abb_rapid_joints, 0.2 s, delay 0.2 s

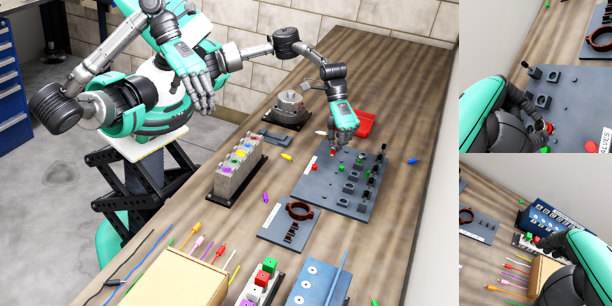R joints 153 58 -80 99 -80 109 -138, 430 -253 1238, 0 0 -100, 100 0 0, 96, tips 15 -12 123, 21 106 124, 4 106 125, -13 107 122, -28 104 102. L joints 130 47 -104 87 101 -59 10, 636 168 997, 0 0 -100, -86 50 0, 4, tips 15 -33 124, 16 -60 125, 7 -44 65, -10 -41 57, -21 -41 52. Torso joints 152. Base. Camera 1051 -952 1744, -48 67 -57, 78 62 7
T_ROB_R: MoveAbsJ [152.9,58.4,-79.7,98.6,-80.5,108.9,-137.6], vmax, fine, tool0;
T_ROB_R: g_MoveTo 96.0;
T_ROB_R: Set_thumb [15.0,-12.0,123.1];
T_ROB_R: Set_index [21.1,105.6,124.2];
T_ROB_R: Set_middle [4.0,106.3,125.3];
T_ROB_R: Set_ring [-12.5,106.7,121.6];
T_ROB_R: Set_little [-28.1,104.4,102.2];
T_ROB_L: MoveAbsJ [130.2,47.0,-104.2,87.2,100.9,-59.4,9.9], vmax, fine, tool0;
T_ROB_L: g_MoveTo 4.2;
T_ROB_L: Set_thumb [15.3,-32.7,124.1];
T_ROB_L: Set_index [15.9,-60.0,125.1];
T_ROB_L: Set_middle [6.9,-43.9,65.1];
T_ROB_L: Set_ring [-9.6,-40.5,57.3];
T_ROB_L: Set_little [-21.5,-40.5,52.2];
Set_torso [152.4];
Set_base [0.0,0.0,0.0];

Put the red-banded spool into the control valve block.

T_ROB_R: Set_thumb [14.9,-12.0,123.1];
T_ROB_L: MoveAbsJ [133.3,53.3,-99.7,102.9,107.6,-62.9,4.0], vmax, fine, tool0;
T_ROB_L: g_MoveTo 0.0;
T_ROB_L: Set_thumb [16.1,-43.6,120.6];
T_ROB_L: Set_index [17.5,-49.8,121.7];
T_ROB_L: Set_middle [6.9,-44.9,63.1];
T_ROB_L: Set_ring [-10.6,-41.5,56.3];
T_ROB_L: Set_little [-21.3,-40.8,51.4];
Set_base [0.0,0.2,0.0];
